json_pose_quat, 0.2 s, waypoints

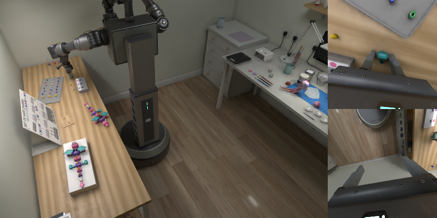R 456 34 417, 0 0 -100, 0 100 0, 110. L 502 487 15, 0 0 -100, 100 2 0, 41. Base. Camera -1542 542 1299, 65 -33 -68, -46 -89 0
{"right": {"position": [0.456, 0.034, 0.417], "rotation": [0.000, 0.000, -1.000, 0.000], "gripper": 0.110}, "left": {"position": [0.502, 0.487, 0.015], "rotation": [0.001, -0.701, -0.714, 0.001], "gripper": 0.041}, "base": [0.000, 0.000, 0.000]}

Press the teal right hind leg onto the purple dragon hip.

{"left": {"rotation": [0.000, -0.701, -0.714, 0.000], "gripper": 0.006}}
